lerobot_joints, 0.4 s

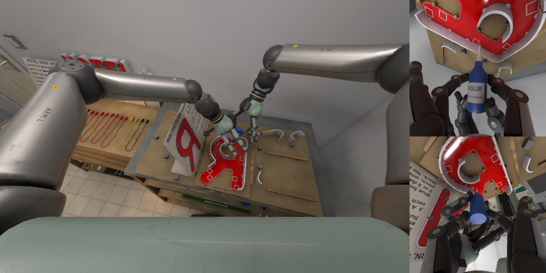R joints 105 32 -119 84 -67 46 -83, 513 -153 231, -39 35 -85, -70 -72 2, 28, tips 0 -23 144, 23 84 143, 0 23 146, -23 77 145. L joints 92 15 -110 93 -35 13 3, 501 -142 190, -8 -61 -79, 97 12 -19, 28, tips 0 24 145, 23 -99 132, 0 -21 146, -23 -99 132. Torso joints 894. Base. Head 0 55. Camera 129 -1 729, 57 0 -82, 0 -100 0
{"right_j1.pos": 104.6, "right_j2.pos": 31.9, "right_j3.pos": -119.3, "right_j4.pos": 83.7, "right_j5.pos": -67.4, "right_j6.pos": 46.2, "right_j7.pos": -83.0, "right_grip.pos": 23, "right_thumb_x.pos": 0.0, "right_thumb_y.pos": -23.4, "right_thumb_z.pos": 144.3, "right_index_x.pos": 23.0, "right_index_y.pos": 83.5, "right_index_z.pos": 143.4, "right_middle_x.pos": 0.0, "right_middle_y.pos": 22.7, "right_middle_z.pos": 146.4, "right_ring_x.pos": -23.0, "right_ring_y.pos": 77.1, "right_ring_z.pos": 144.8, "left_j1.pos": 92.1, "left_j2.pos": 15.0, "left_j3.pos": -109.6, "left_j4.pos": 92.7, "left_j5.pos": -34.6, "left_j6.pos": 12.7, "left_j7.pos": 3.0, "left_grip.pos": 22, "left_thumb_x.pos": 0.0, "left_thumb_y.pos": 24.3, "left_thumb_z.pos": 144.7, "left_index_x.pos": 23.0, "left_index_y.pos": -98.7, "left_index_z.pos": 132.2, "left_middle_x.pos": 0.0, "left_middle_y.pos": -21.2, "left_middle_z.pos": 146.3, "left_ring_x.pos": -23.0, "left_ring_y.pos": -98.9, "left_ring_z.pos": 132.1, "t1.pos": 893.7, "forward.pos": 0.0, "left.pos": 0.0, "turn_left.pos": 0.0, "pan.pos": 0.0, "tilt.pos": 55.0}

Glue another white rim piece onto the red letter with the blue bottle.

{"right_j1.pos": 104.7, "right_j2.pos": 31.9, "right_j3.pos": -119.4, "right_j4.pos": 83.5, "right_j5.pos": -67.5, "right_j6.pos": 46.4, "right_j7.pos": -83.2, "right_grip.pos": 25, "right_thumb_x.pos": 0.0, "right_thumb_y.pos": -25.3, "right_thumb_z.pos": 144.8, "right_index_x.pos": 23.0, "right_index_y.pos": 84.5, "right_index_z.pos": 143.4, "right_middle_x.pos": 0.0, "right_middle_y.pos": 24.7, "right_middle_z.pos": 146.7, "right_ring_x.pos": -23.0, "right_ring_y.pos": 77.1, "right_ring_z.pos": 144.8, "left_j1.pos": 92.1, "left_j2.pos": 15.0, "left_j3.pos": -109.6, "left_j4.pos": 92.7, "left_j5.pos": -34.6, "left_j6.pos": 12.7, "left_j7.pos": 3.0, "left_grip.pos": 10, "left_thumb_x.pos": 0.0, "left_thumb_y.pos": 16.0, "left_thumb_z.pos": 142.1, "left_index_x.pos": 23.0, "left_index_y.pos": -88.6, "left_index_z.pos": 139.9, "left_middle_x.pos": 0.0, "left_middle_y.pos": -8.4, "left_middle_z.pos": 142.0, "left_ring_x.pos": -23.0, "left_ring_y.pos": -88.8, "left_ring_z.pos": 139.7, "t1.pos": 893.7, "forward.pos": 0.0, "left.pos": 0.0, "turn_left.pos": 0.0, "pan.pos": 0.1, "tilt.pos": 55.0}
